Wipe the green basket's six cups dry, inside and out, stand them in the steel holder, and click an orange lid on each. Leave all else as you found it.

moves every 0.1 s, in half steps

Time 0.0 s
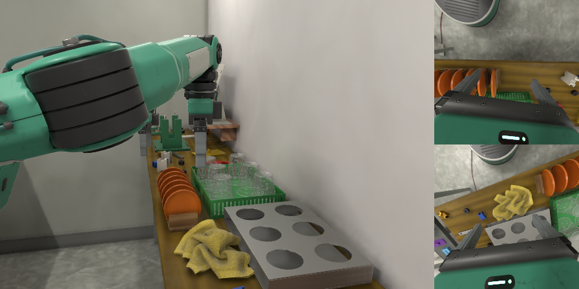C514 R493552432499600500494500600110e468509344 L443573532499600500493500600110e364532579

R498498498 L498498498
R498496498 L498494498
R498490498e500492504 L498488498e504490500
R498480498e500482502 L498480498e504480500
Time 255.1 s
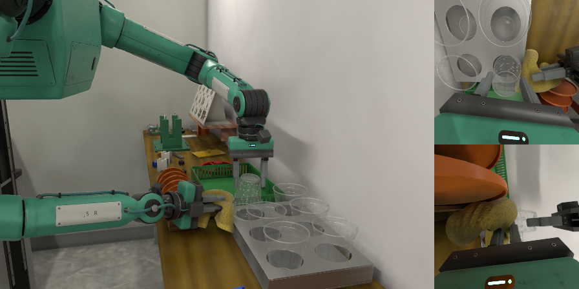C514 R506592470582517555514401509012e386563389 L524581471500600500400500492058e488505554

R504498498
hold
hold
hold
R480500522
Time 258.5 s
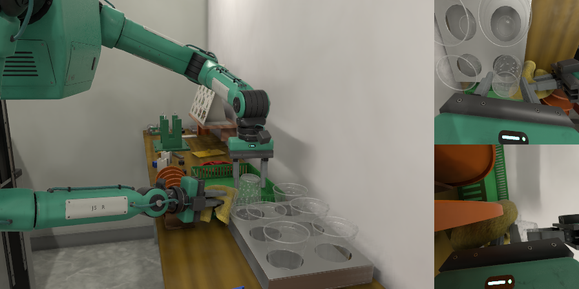C514 R507591478582517555514401509012e387563397 L524581471500600500400500492059e488505554

R504500496
hold
R498498498
hold
hold
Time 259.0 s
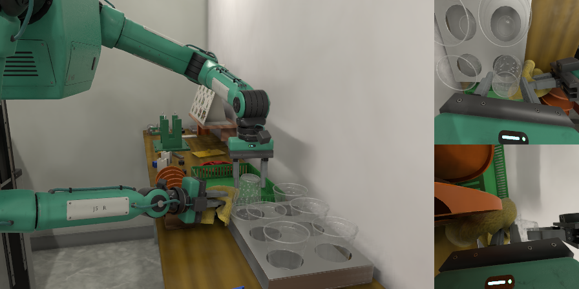C514 R508592478582517555514401509012e388564396 L524581471500600500400500492059e488505554

hold
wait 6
Re513504485
hold
hold
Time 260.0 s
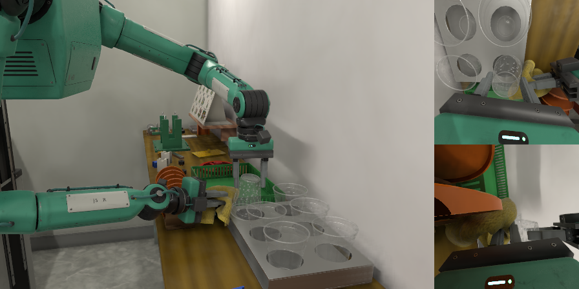C514 R508592477582517555514401510012e389564395 L524581471500600500400500492059e488505554

Re515506483
R496500504
R492498527
R486498549500498502500
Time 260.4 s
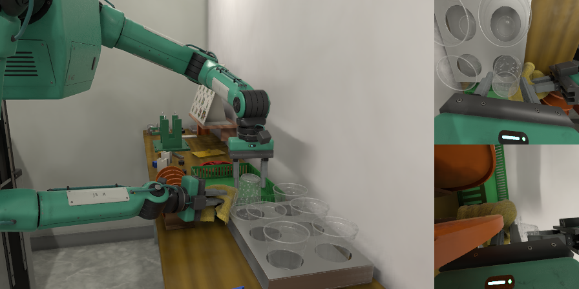C514 R507591482582517555514401509012e388564397 L524581471500600501400500492059e488505554

R487500537 L496504498
R495502512 L496506498
R498500500 L496508496
hold
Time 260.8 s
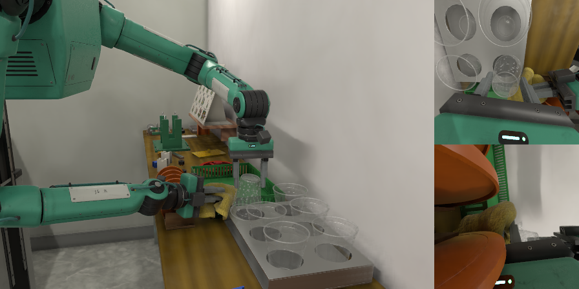C514 R506591485581517555514401510012e389563400 L524581471500600500400500492059e488505554

R502500496 L496506496
R505500492 L496504496
R511500485 L496502496
R517498481
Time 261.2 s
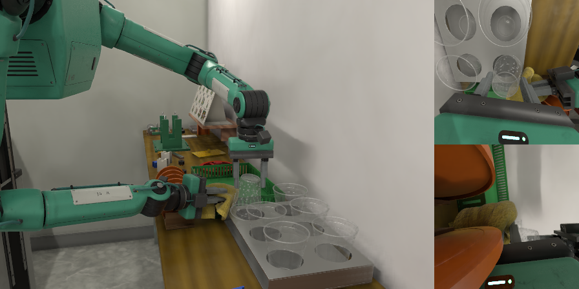C514 R508592483581517555514401510012e391564398 L524581471500600500400500492059e488505554

R513500483
R509498489
hold
hold
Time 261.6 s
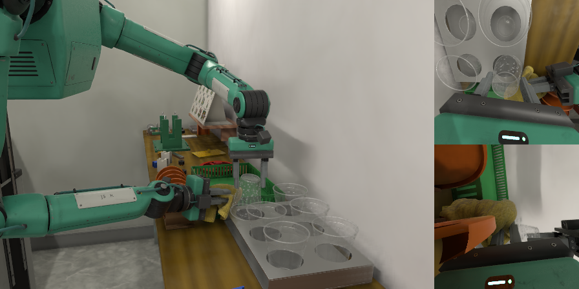C514 R510591481581517556514401510012e394566393 L524581471500600500400500492059e488505554

R498500498
hold
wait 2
R496488496502502500500
R493476490
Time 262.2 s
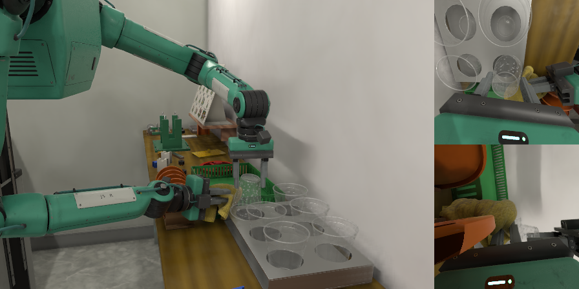C514 R510590481582517555514401509012e394565394 L524581471500600500400500492059e488505554

R489458485
R484444475
R481448457
R478460441e508494417
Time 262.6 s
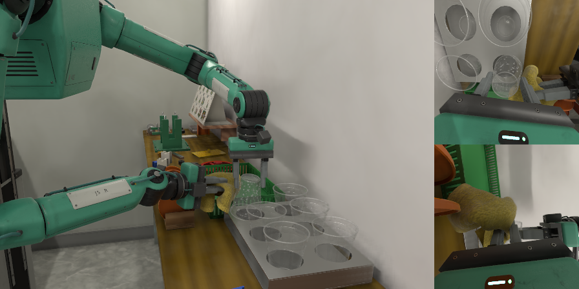C514 R507580475582517555514401509012e398566378 L524581471500600500400500492059e488505554

R475476428e488486421 L494502498
R472496416e465478432 L492500499
R466518416 L490498501
R458534423 L492496503500500500525
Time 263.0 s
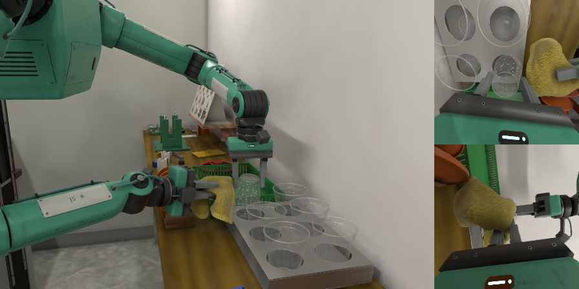C514 R500579458581517556514401509012e390562363 L523581471500600500400500492059e487505554

R464532442
R473522464
R489512483
R498504494 L498500502
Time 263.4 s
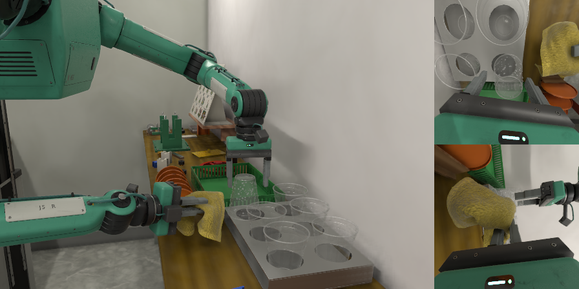C514 R495584449582516555514401509012e376557366 L522581472500600500400500492084e487505554

L496500506
L493498513
hold
hold
